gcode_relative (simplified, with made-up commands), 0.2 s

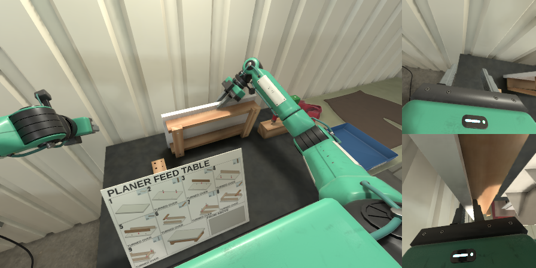R 697 -326 233, 8 66 -74, -99 -2 -13, 19. L 644 211 282, 72 0 -70, -1 -100 -1, 60. Base. Head -20 45. Camera 132 -29 660, 67 -25 -70, -35 -94 0

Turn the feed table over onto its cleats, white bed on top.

T1 G91 G1 X-11.8 Y0.0 Z2.0 A-0.1 B-3.2 C-0.1 S0.0
T2 G91 G1 X0.6 Y0.1 Z-0.3
